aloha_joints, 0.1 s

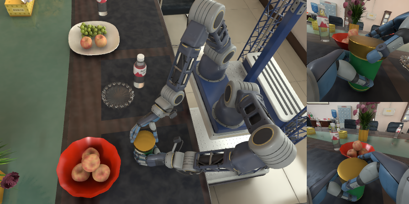R joints -28 31 13 124 12 -35 44, 628 236 122, 12 71 -69, 99 -12 5, 81, tips 13 -8 104, 19 90 104, 3 87 105, -11 83 102. L joints 75 56 39 130 -71 -37 59, 627 245 49, 35 -79 -50, -93 -38 -4, 72, tips 14 4 105, 18 -80 105, 3 -80 105, -11 -76 102. Torso joints 441. Camera 753 632 1012, -18 -53 -83, -98 19 9
[1.308, 0.975, 0.685, 2.267, -1.235, -0.653, 1.034, 0.89, 0.014, 0.004, 0.105, 0.018, -0.080, 0.105, 0.003, -0.080, 0.105, -0.011, -0.076, 0.102, -0.487, 0.545, 0.233, 2.170, 0.215, -0.602, 0.760, 1.00, 0.013, -0.008, 0.104, 0.019, 0.090, 0.104, 0.003, 0.087, 0.105, -0.011, 0.083, 0.102, 0.441]

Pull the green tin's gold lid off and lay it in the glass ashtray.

[1.309, 0.975, 0.684, 2.272, -1.231, -0.656, 1.027, 0.70, 0.013, -0.030, 0.106, 0.018, -0.057, 0.105, 0.004, -0.065, 0.104, -0.011, -0.071, 0.102, -0.489, 0.550, 0.230, 2.167, 0.219, -0.602, 0.758, 0.85, 0.013, 0.027, 0.106, 0.017, 0.066, 0.109, 0.003, 0.072, 0.106, -0.011, 0.079, 0.103, 0.441]
